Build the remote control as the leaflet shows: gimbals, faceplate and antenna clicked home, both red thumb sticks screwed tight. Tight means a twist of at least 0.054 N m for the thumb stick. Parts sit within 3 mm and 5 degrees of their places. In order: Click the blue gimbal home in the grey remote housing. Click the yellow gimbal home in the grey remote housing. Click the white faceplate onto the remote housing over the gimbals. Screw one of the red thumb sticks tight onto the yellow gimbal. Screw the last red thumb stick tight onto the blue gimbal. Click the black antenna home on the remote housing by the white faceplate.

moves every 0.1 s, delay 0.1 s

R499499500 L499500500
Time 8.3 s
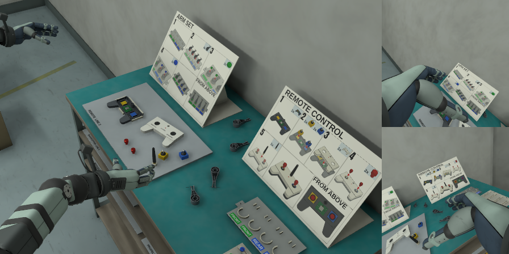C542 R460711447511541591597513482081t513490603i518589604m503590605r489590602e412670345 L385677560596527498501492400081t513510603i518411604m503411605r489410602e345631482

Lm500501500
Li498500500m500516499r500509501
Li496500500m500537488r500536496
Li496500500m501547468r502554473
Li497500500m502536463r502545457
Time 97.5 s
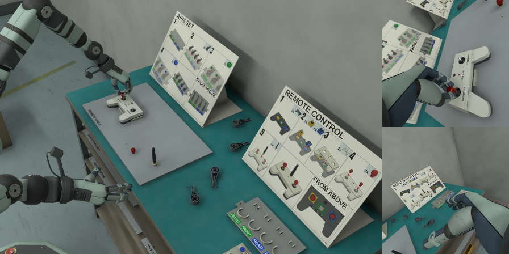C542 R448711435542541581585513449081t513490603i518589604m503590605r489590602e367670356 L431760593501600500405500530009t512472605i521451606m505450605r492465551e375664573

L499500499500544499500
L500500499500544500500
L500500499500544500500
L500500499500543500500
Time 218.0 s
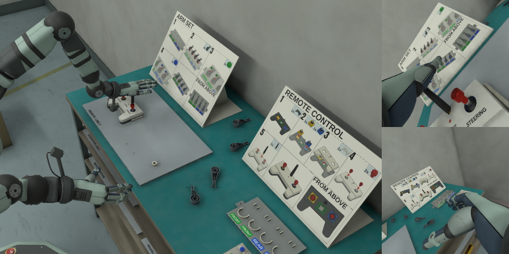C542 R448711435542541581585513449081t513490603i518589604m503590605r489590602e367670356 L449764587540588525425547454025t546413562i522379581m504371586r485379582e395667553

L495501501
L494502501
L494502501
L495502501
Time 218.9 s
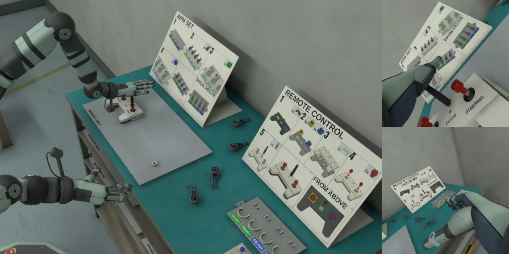C542 R448711434542541581585513449081t513490603i518589604m503590605r489590602e367670356 L447765588540588525425547454025t546413562i522379581m504371586r485379582e396667553

L496502501
hold
L498505501
L498508501
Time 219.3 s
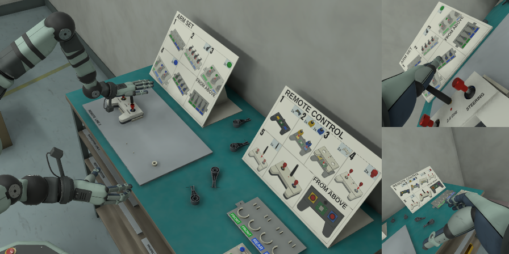C542 R448711434542541581585513449081t513490603i518589604m503590605r489590602e367670356 L446765588540588525425547454025t546413562i522379581m504371586r485379582e396667553

L498510502
L498513502
L498515503
L498517503
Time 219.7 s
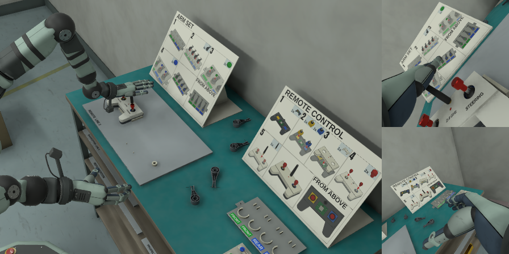C542 R447711434542540581585513449081t513490603i518589604m503590605r489590602e367670356 L446766588541588525425548454025t546413562i522379581m504371586r485379582e396668553

hold
L497517503
L497514503
L497510502
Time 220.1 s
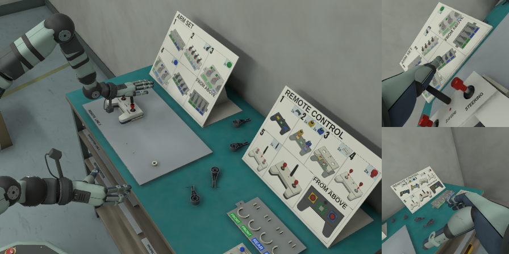C542 R447711434542540581585513449081t513490603i518589604m503590605r489590602e368670356 L446766588540588525425548454025t546413562i522379581m504371586r485379582e396668553

L498505501
L498502500
L498501500
hold
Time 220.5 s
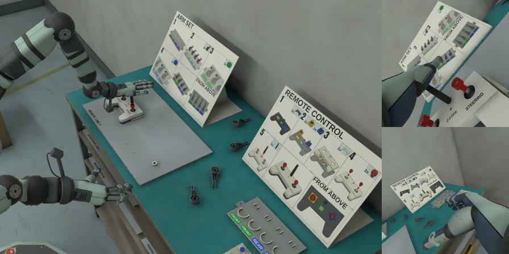C542 R448711434542541581585513449081t513490603i518589604m503590605r489590602e367670356 L446765588539589525424546454025t546413562i522379581m504371586r485379582e395667553

hold
hold
L498496501
L498490501
L499481500
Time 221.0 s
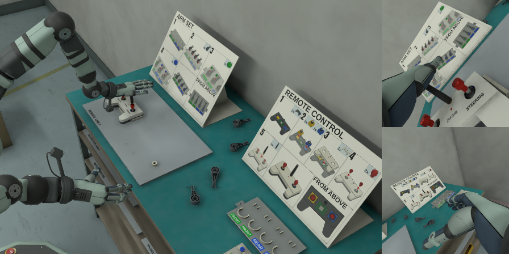C542 R448711435542541581585513449081t513490603i518589604m503590605r489590602e367670356 L446764588539589525425547454025t546413562i522379581m504371586r485379582e395665552

L499473500500500499500
L494464502501500497500
L489459505503500494500
L481460510505500492500
